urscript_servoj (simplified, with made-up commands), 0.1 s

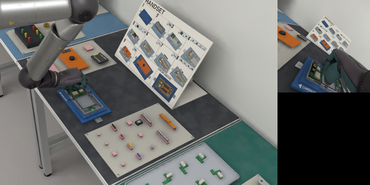R joints 15 91 17 117 -5 -89 -21, 459 51 45, 45 -1 -89, 89 -1 45, 0, tips 21 44 80, 18 48 125, 6 44 74, -10 40 66, -22 39 60. Torso joints 864. Base. Camera -64 -952 979, 48 59 -64, 81 -58 7
servoj([0.2621, 1.5858, 0.2899, 2.0443, -0.0911, -1.5532, -0.3712])
rq_move(255)
set_thumb([0.021, 0.044, 0.080])
set_index([0.018, 0.048, 0.125])
set_middle([0.006, 0.044, 0.074])
set_ring([-0.010, 0.040, 0.066])
set_little([-0.022, 0.039, 0.060])
set_torso([0.864])
set_base([0.000, 0.000, 0.0000])

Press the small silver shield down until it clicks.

servoj([0.2569, 1.6111, 0.2849, 2.0106, -0.0955, -1.5449, -0.3664])
set_middle([0.006, 0.043, 0.075])
set_little([-0.022, 0.038, 0.060])
